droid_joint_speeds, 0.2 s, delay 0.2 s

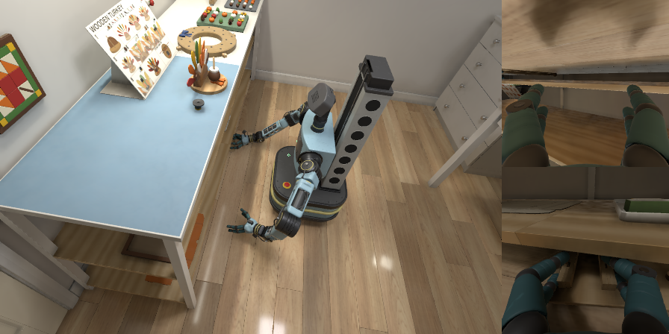R joints 13 44 -50 55 -137 -33 -78, 548 -374 36, 95 21 -24, 22 -98 0, 43, tips 19 -30 131, 19 30 131, -19 49 131, -19 -45 132. L joints 59 71 -137 100 90 56 -110, 391 311 91, 86 -40 -31, 42 91 0, 112, tips 19 66 131, 19 -66 131, -19 -66 131, -19 66 131. Torso joints 31. Base. Camera 315 1089 1468, 3 -66 -75, -99 -14 8

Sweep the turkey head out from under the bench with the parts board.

[0.00, -0.01, 0.01, 0.01, 0.01, 0.01, -0.02, 0.61, 0.000, 0.000, 0.000, 0.000, 0.000, 0.000, 0.000, 0.000, 0.000, 0.000, 0.000, 0.000, 0.00, 0.00, 0.00, 0.00, 0.00, 0.00, 0.00, 0.00, 0.000, 0.000, 0.000, 0.000, 0.000, 0.000, 0.000, 0.000, 0.000, 0.000, 0.000, 0.000, 0.000, 0.000, 0.000, 0.00]
